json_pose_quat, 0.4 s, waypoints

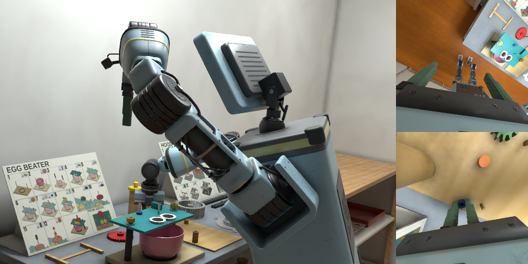R 566 -462 843, 0 0 -100, -94 -35 0, 18. L 406 161 1332, 0 0 -100, 0 -100 0, 110. Base. Camera -104 1510 1544, 24 -96 -16, -96 -26 9
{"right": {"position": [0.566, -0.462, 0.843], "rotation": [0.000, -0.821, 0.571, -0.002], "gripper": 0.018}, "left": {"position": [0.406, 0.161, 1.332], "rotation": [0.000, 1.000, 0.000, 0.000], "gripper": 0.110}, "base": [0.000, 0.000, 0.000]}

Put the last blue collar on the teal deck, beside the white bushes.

{"right": {"position": [0.523, -0.382, 0.971], "rotation": [0.000, -0.898, 0.440, -0.004], "gripper": 0.000}}
